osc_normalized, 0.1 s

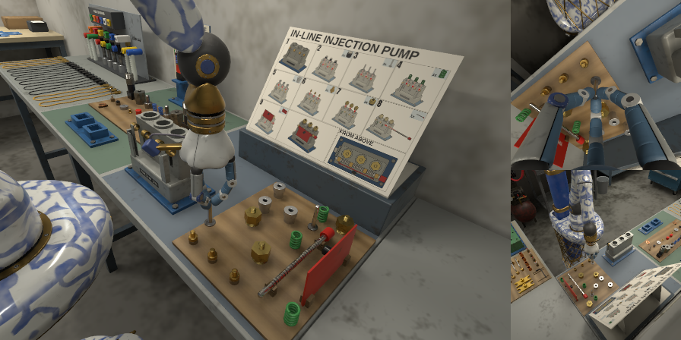R 369 -114 894, 1 0 -100, 91 42 0, 4, tips 0 -10 146, 8 5 146, -9 5 146. Base. Camera 110 -453 1237, 63 56 -54, 69 -72 7

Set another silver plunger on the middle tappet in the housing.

[0.012, 0.059, 0.132, 0.000, 0.000, 0.000, 1.00, 0.000, 0.000, 0.000, 0.000, 0.000, 0.000, 0.000, 0.000, 0.000, 0.000, 0.000, 0.000]
